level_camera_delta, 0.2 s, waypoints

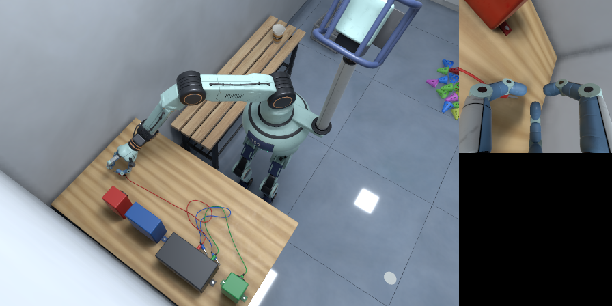R -512 1476 686, -69 54 -48, -72 -53 45, 29, tips 0 -24 133, 20 11 133, -19 11 133. Base. Camera 1551, 1 89 46, 100 -2 0

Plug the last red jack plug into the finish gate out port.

R515498505508523504494t500503498i495497497m505497497 B500500500
